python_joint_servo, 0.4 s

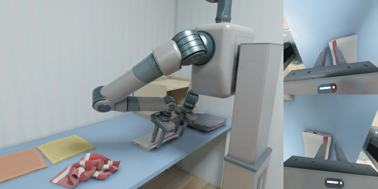R joints 57 31 -118 137 21 -93 26, 336 -125 47, 31 0 -95, -95 0 -31, 35. L joints 57 25 -117 135 24 -95 29, 336 95 48, 31 0 -95, 95 0 31, 35. Torso joints 860. Base. Camera -346 895 563, 69 -69 -22, -70 -71 1
right.servo_j([0.989, 0.534, -2.056, 2.383, 0.374, -1.617, 0.460])
right.gripper.move(0.035)
left.servo_j([0.995, 0.442, -2.047, 2.349, 0.421, -1.650, 0.508])
left.gripper.move(0.035)
torso.move(0.860)
base.move(0.000, 0.000, 0.000)

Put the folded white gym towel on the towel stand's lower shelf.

right.servo_j([1.054, 0.542, -1.979, 2.394, 0.613, -1.562, 0.415])
right.gripper.move(0.051)
left.servo_j([1.051, 0.455, -1.961, 2.358, 0.648, -1.592, 0.458])
left.gripper.move(0.051)
